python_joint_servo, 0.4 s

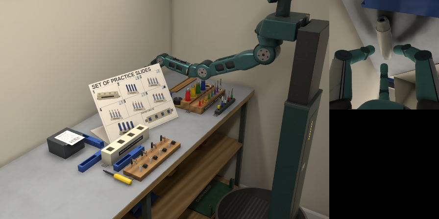R joints -4 58 42 3 -50 -139, 770 117 40, 24 48 -84, -90 44 0, 45, tips 0 -31 152, 27 15 152, -27 15 153. Torso joints 598. Base. Camera -463 1611 922, 51 -73 -46, -82 -57 -2
arm.servo_j([-0.065, 1.020, 0.726, 0.049, -0.877, -2.426])
arm.gripper.move(0.045)
arm.move_thumb(0.000, -0.031, 0.152)
arm.move_index(0.027, 0.015, 0.152)
arm.move_middle(-0.027, 0.015, 0.153)
torso.move(0.598)
base.move(0.000, 0.000, 0.000)

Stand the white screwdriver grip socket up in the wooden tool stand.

arm.servo_j([-0.065, 1.017, 0.691, 0.050, -0.837, -2.428])
arm.move_middle(-0.027, 0.015, 0.152)
